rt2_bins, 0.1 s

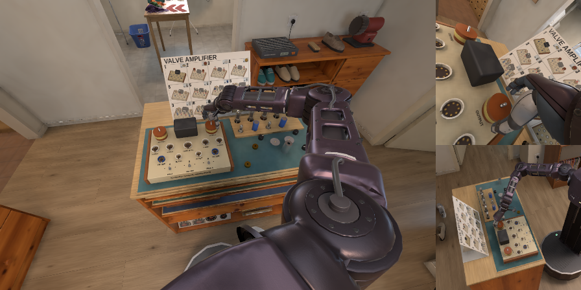R 551 -312 110, 1 -2 -100, 100 9 1, 67, tips 12 0 104, 20 79 106, 5 79 105, -8 34 55, -18 33 50. Base. Head -35 53. Camera 113 -46 614, 50 -34 -80, -57 -82 0

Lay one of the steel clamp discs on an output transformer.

0 118 116 133 128 128 118 71 128 128 128 128 128 128 128 127 128 128 128 128 128 128 128 128 128 128 128 128
